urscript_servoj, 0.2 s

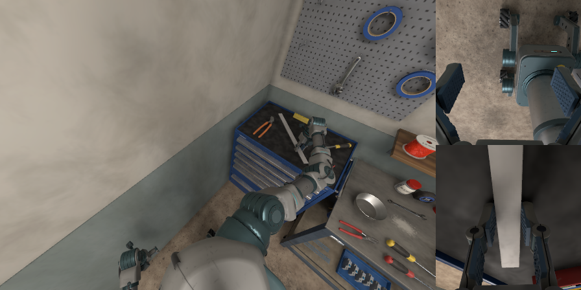R joints -48 61 72 53 63 -94 -21, 37 -842 975, -1 1 -100, -68 -74 0, 28. L joints -1 19 -28 104 16 -94 30, 321 174 738, 0 0 -100, 0 -100 0, 96. Torso joints 466. Base. Head -48 52. Camera 35 -61 1762, 41 -46 -79, -74 -67 0
servoj([-0.8385, 1.0602, 1.2490, 0.9322, 1.1008, -1.6445, -0.3630]) # right
rq_move(179) # right
servoj([-0.0146, 0.3276, -0.4803, 1.8160, 0.2799, -1.6380, 0.5261]) # left
rq_move(0) # left
set_torso([0.466])
set_base([0.000, 0.000, 0.0000])
set_head([-0.8389, 0.9060])

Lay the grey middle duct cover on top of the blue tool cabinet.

servoj([-0.8384, 1.0603, 1.2497, 0.9315, 1.1009, -1.6440, -0.3639]) # right
rq_move(134) # right
set_head([-0.8367, 0.9062])
